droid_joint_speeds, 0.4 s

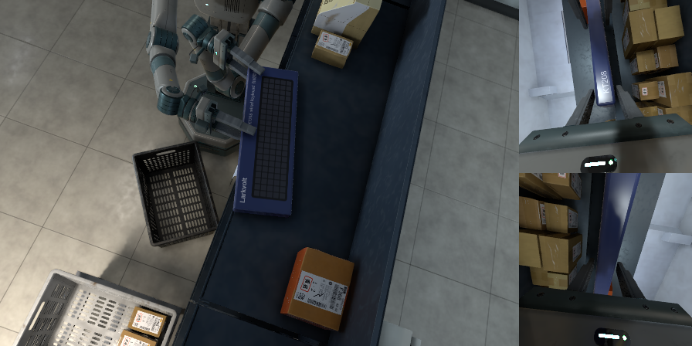R joints 89 -13 -23 33 -83 59 -146, 815 254 1575, 16 99 0, 0 0 100, 53. L joints 65 -14 -26 107 94 107 -80, 608 232 1575, 42 91 -1, -1 0 -100, 53. Torso joints 901. Camera 1324 258 2612, -36 4 -93, -22 97 13

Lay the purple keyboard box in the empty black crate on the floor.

[0.00, 0.00, 0.00, -0.01, 0.00, 0.00, 0.00, 0.65, -0.01, 0.01, -0.01, 0.00, 0.00, -0.01, 0.01, 0.65, 0.000]
